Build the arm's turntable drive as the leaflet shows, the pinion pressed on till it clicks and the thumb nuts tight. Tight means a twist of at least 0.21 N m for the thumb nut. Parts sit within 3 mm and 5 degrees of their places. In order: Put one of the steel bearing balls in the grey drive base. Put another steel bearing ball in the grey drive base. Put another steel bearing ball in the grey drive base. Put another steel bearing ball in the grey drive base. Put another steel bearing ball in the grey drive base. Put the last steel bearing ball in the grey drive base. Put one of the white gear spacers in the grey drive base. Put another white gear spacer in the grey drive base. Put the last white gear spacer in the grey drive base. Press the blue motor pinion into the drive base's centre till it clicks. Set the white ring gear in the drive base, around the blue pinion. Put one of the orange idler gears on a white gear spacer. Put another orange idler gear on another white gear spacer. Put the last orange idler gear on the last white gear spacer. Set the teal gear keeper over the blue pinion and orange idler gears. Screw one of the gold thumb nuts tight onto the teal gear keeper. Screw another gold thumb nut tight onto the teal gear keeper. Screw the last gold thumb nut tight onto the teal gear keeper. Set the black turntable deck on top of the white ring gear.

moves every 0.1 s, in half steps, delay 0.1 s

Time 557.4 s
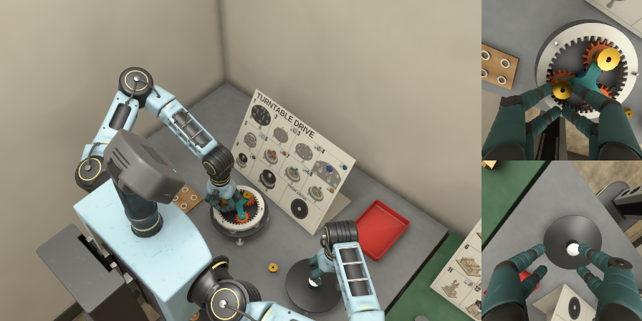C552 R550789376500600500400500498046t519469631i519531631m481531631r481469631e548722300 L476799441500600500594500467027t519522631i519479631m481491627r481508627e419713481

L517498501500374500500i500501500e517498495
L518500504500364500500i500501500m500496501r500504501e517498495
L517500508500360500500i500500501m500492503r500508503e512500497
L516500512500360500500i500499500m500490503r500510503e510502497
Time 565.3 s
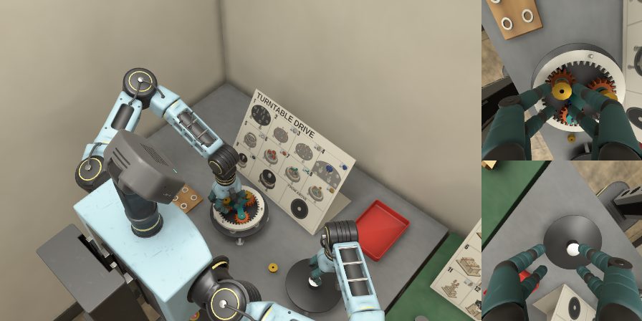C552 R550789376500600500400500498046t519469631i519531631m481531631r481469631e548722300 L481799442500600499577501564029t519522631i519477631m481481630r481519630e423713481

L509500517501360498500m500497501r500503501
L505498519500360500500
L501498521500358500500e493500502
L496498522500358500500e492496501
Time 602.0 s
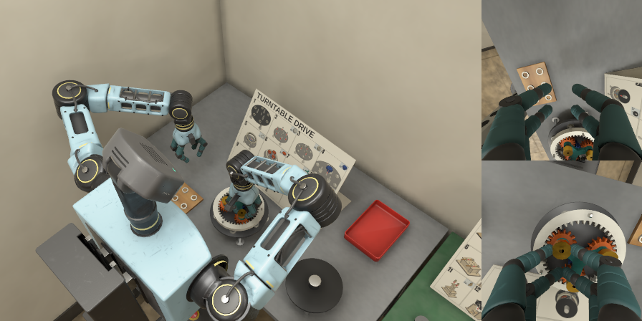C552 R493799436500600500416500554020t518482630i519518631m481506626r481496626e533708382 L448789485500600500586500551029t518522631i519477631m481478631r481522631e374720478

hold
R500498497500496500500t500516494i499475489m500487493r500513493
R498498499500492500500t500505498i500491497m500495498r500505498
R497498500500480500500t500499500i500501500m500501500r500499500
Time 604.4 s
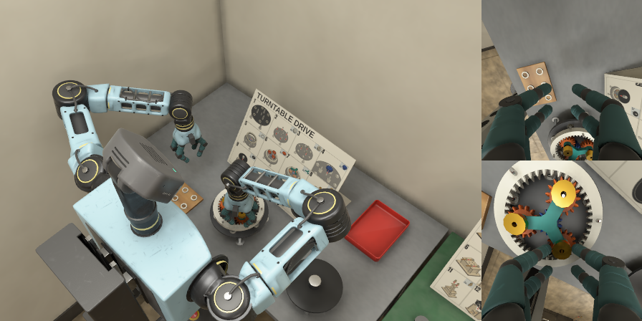C552 R490799428500600500600500498028t518478630i519522631m481522631r481478631e540716377 L448789485500600500586500551029t518522631i519477631m481478631r481522631e374720478

R522500504500358500500e510506490
R519500508500356500500
R517498511500356500500
R513498515500356500500
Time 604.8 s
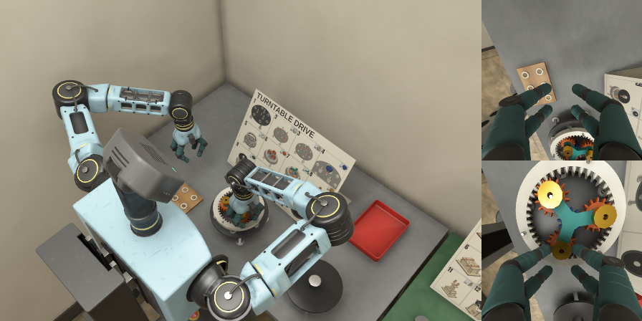C552 R493799429500600500575500566028t518478630i519522631m481522631r481478631e542716376 L448789485500600500586500551029t518522631i519477631m481478631r481522631e374720478

R509498517500358500500
R504500521501358498500
R501500518501366498500
R499500512501404498500
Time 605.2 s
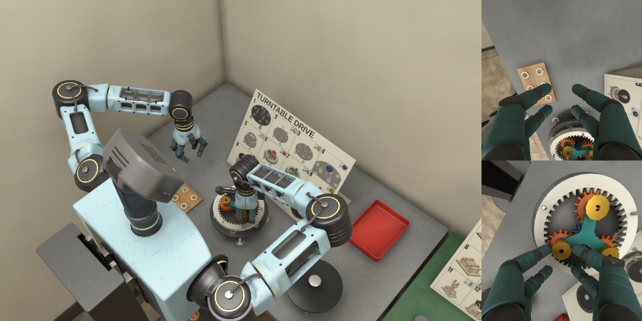C552 R495799432500600500502500600028t518478630i519522631m481522631r481478631e542719377 L448789485500600500586500551029t518522631i519477631m481478631r481522631e374720478

R499498504500448500500
hold
hold
hold
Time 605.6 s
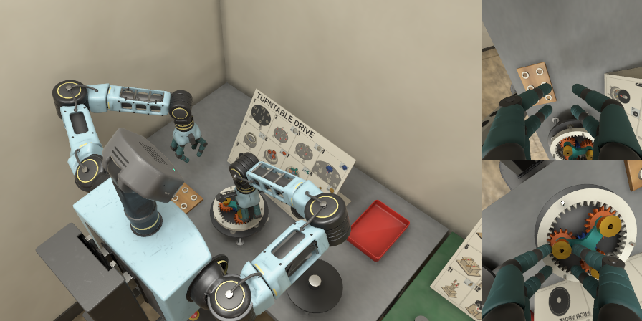C552 R495799434500600500470500595028t518478630i519522631m481522631r481478631e541720378 L448789485500600500586500551029t518522631i519477631m481478631r481522631e374720478

hold
R500500497500504500500t500504500i500495500m500495500r500504500
R500500497500506500500
R500500497500508500500m500495500r500504500
R501498496500510500500t500498500i500501500m500496500r500504500
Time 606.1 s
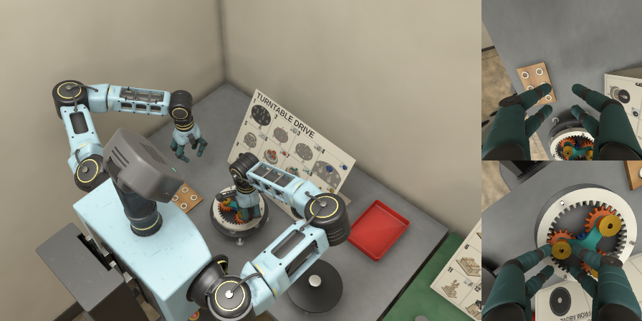C552 R495799434500600500472500596024t518480631i519520631m481518631r481481631e541720378 L448789485500600500586500551029t518522631i519477631m481478631r481522631e374720478

R501500496500518500500t500504499i500493498m500494498r500506499e501494498
R502500491500534500500t500513495i500480492m500483492r500517493
R501500486500570500500t500520492i500470486m500474486r500526487
R500498480501604498500t500520491i500469484m500477486r500523486
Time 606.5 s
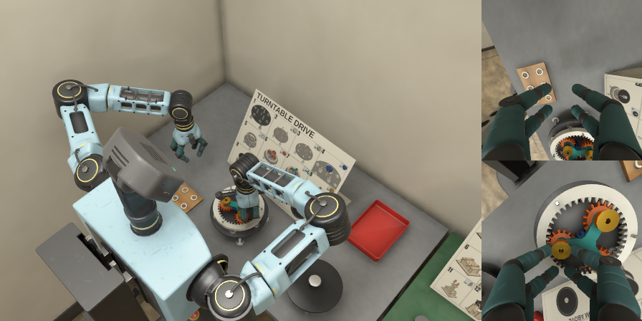C552 R495799433500600499485500599021t518481630i519518631m481507627r481492628e541719377 L448789485500600500586500551029t518522631i519477631m481478631r481522631e374719478

R496498476501628498500t500521492i500469484m500483490r500517490
R493498477500638500500e501488496
R488498480502642501500t501520492
R484498482502642501500
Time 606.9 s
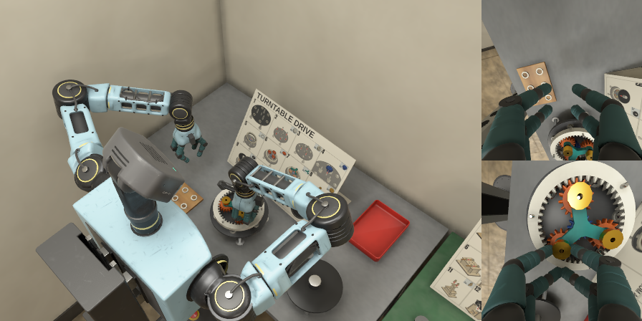C552 R494799430500600500555500583019t518482630i519518631m481505626r481494626e542718376 L448789485500600500586500551029t518522631i519477631m481478631r481522631e374719478

R481498485500642500500
R479498488500642500500
R477498494500644500500e487492513
R477498500502644501500e487492513
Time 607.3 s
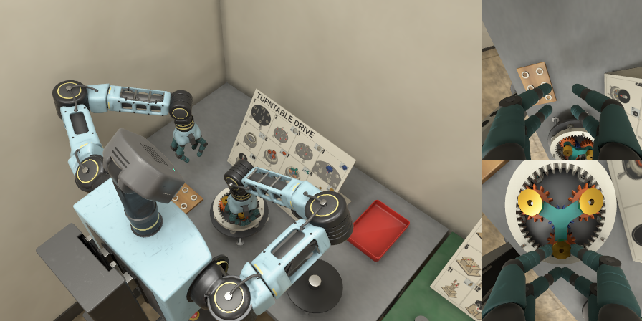C552 R491799428500600500599500515019t519482630i519518631m481505626r481494626e541716377 L449789485500600500586500551029t518522631i519477631m481478631r481522631e374720478

R479498504502642501500e482490516
R481498508502642501500
R483498512500642500500
R485498516500642500500
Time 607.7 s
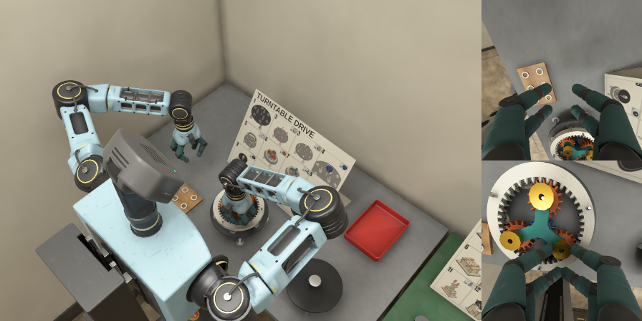C552 R488799429500600500577500437019t519482630i519518631m481505626r481494626e538715379 L448789485500600500586500551029t518522631i519477631m481478631r481522631e374720478

R489498517500642500500
R494498521503642500500
R500498520501642498500
R504498521501642498500
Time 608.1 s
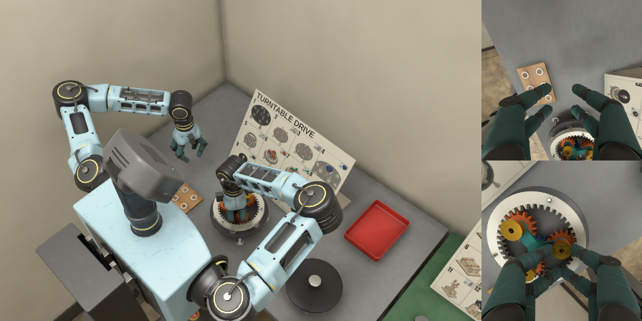C552 R486800432500600500505500400019t519482630i519518631m481505626r481494626e536714382 L448789485500600500586500551029t518522631i519477631m481478631r481522631e374720478

R508498519500642500500e488490509
R512498517502642501500e491486505
R516498512503642500500
R518498509501642498500
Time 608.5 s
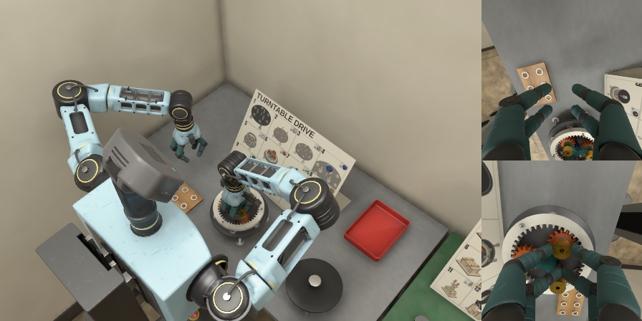C552 R488800436500600500422500437019t519482630i519518631m481505626r481494626e534712384 L448789485500600500586500551029t518522631i519477631m481478631r481522631e374720478

R521498506500642500500i501468483
R522498502500642500500
R522498497500642500500
R521498493500634500500
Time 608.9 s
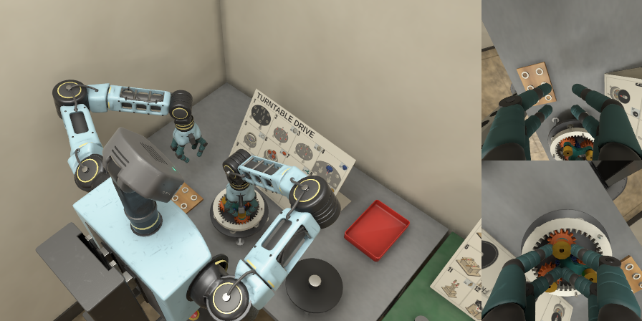C552 R491800437500600500401500515019t519482630i519518631m481505626r481494626e534710383 L449789485500600500586500551029t518522631i519477631m481478631r481522631e374720478

R515498491500596500500
R508498493500552500500
hold
hold
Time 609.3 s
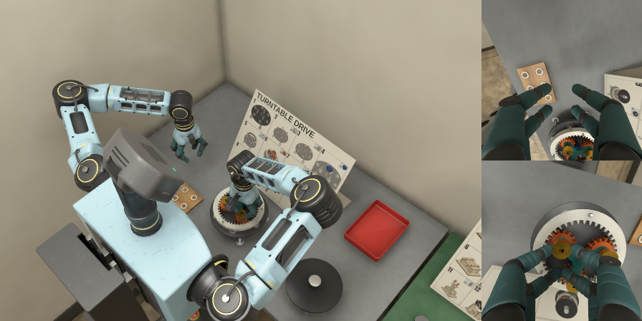C552 R493800436500600500416500555019t519482630i519518631m481505626r481494626e534709382 L448789485500600500586500551029t518522631i519477631m481478631r481522631e374720478

hold
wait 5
R500498497500496500500t500510497i501483494m500491496r500509496
R498498496500492500500t500499500i500499500m500501500r500501500
R497498498500482500500t500498500i500502500m500502500r500498500
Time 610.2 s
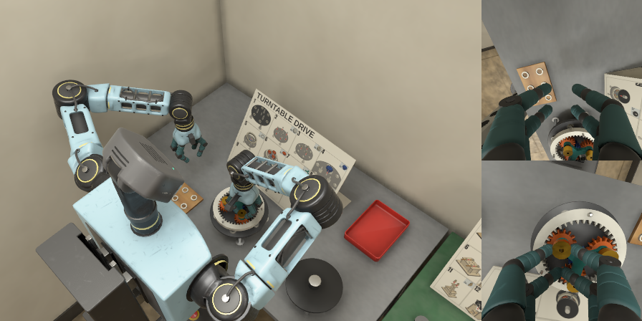C552 R493800436500600500416500554020t519482630i519518631m481505626r481494627e534709382 L448789485500600500586500551029t518522631i519477631m481478631r481522631e374720478

R494498498500466500500t500497500i500503500m500503500r500497500
R490498500500428500500
R484498500501392498500r500498500
R480500500501368498500t500501500m500501500
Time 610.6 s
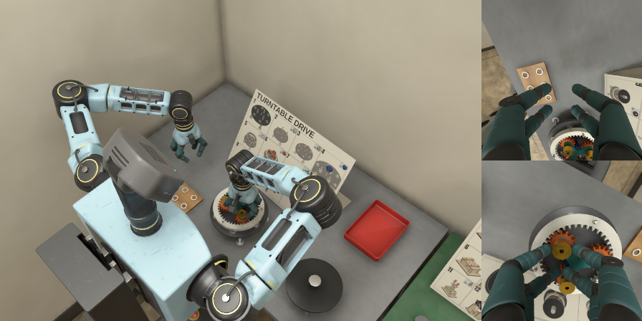C552 R492799437500600500402500521027t519478630i519522631m481508626r481491627e534710383 L448789485500600500586500551029t518522631i519477631m481478631r481522631e374720478

R478500496500358500500
R477498490500356500500t500501500m500508502r500493502
R480498487500356500500t500499501i500501500m500511504r500491503e502512501
R484500482500354500500r500491503e504508498
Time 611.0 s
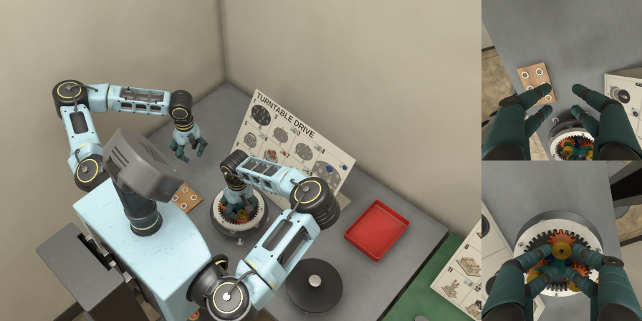C552 R488799436500600500413500450027t519479631i519522631m481512627r481487628e534712383 L448789485500600500586500551029t518522631i519477631m481478631r481522631e374720478

R486500479500354500500t500499500e504508498
R491500475500354500500m500504501r500496501e507504495
R497498475500356500500r500497501
R501498476500356500500m500503501
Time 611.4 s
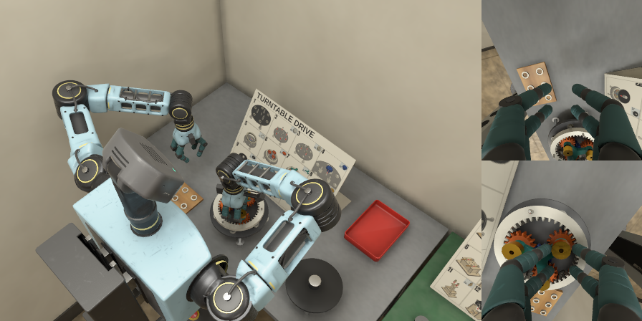C552 R486799433500600500481500402029t519478631i519523631m481520630r481480630e535714383 L448789485500600500586500551029t518522631i519477631m481478631r481522631e374720478

R506498477500354500500
R510500477500354500500r500499500
R513500480500354500500r500499500
R518500484500356500500
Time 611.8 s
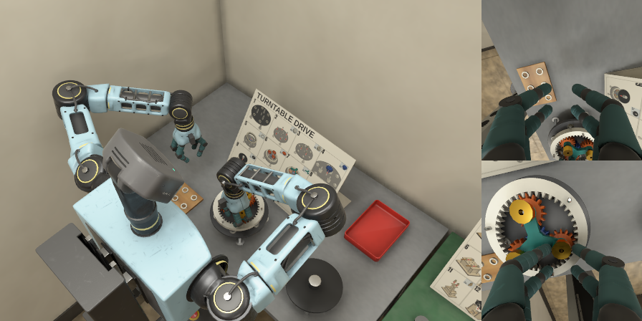C552 R487799429500600500562500421029t519478631i519523631m481522631r481478631e537715381 L448789485500600500586500551029t518522631i519477631m481478631r481522631e374720478

R520498488500354500500
R522500492500354500500e514504485
R521500496500354500500e513504487
R522500502500356500500e510506490
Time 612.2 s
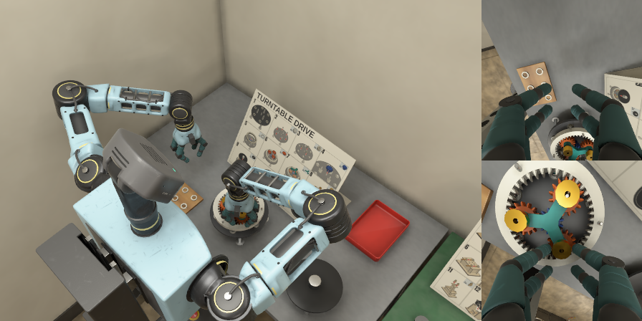C552 R490799428500600500600500495029t519478631i519523631m481522631r481478631e540716377 L448789485500600500586500551029t518522631i519477631m481478631r481522631e374720478

R521498506500356500500e509508492
R520498510500354500500e505510497
R517498514500354500500e499506502
R512500517500354500500e495506506
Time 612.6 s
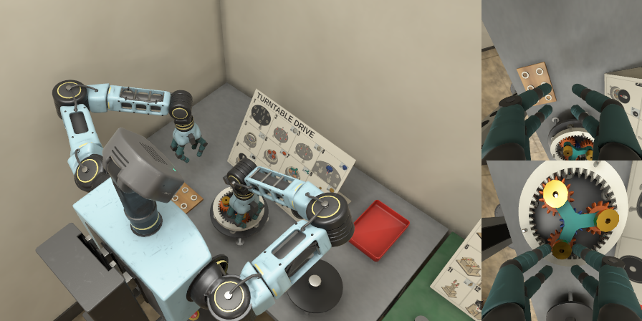C552 R494799429499600500570500572029t519478631i519523631m481522631r481478631e542717376 L448789485500600500586500551029t518522631i519477631m481478631r481522631e374720478

R506500518501354498500e493508509
R502498520501354498500
R498498519501362498500
R497500513500402500500
